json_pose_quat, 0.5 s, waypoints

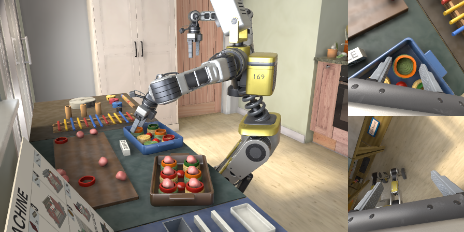R 349 -308 311, 0 0 -100, 0 -100 0, 110. L 428 250 49, 50 1 -86, 1 -100 0, 64. Base. Camera -219 1364 502, 37 -88 -30, -92 -38 -2
{"right": {"position": [0.349, -0.308, 0.311], "rotation": [0.000, -1.000, 0.000, 0.000], "gripper": 0.110}, "left": {"position": [0.428, 0.250, 0.049], "rotation": [0.002, -0.965, -0.006, -0.261], "gripper": 0.064}, "base": [0.000, 0.000, 0.000]}

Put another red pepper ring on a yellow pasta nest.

{"left": {"position": [0.498, 0.299, 0.082], "rotation": [0.025, -0.959, -0.088, -0.269]}}
